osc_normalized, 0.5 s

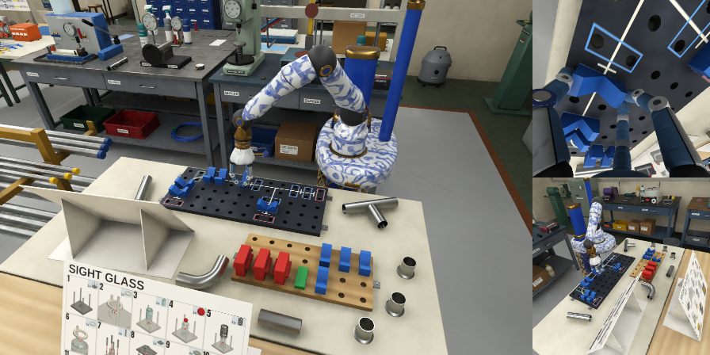R 358 -377 45, 18 -1 -98, 98 1 18, 48, tips 0 -77 146, 9 6 147, -6 7 147. Base. Camera 1293 -19 818, -77 -21 -60, -26 97 -1

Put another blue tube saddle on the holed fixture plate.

[0.000, 0.000, 0.000, 0.000, 0.000, 0.000, 0.06, 0.000, -0.099, -0.006, 0.103, 0.117, 0.031, -0.101, 0.076, 0.012, 0.000, 0.000, 0.000]
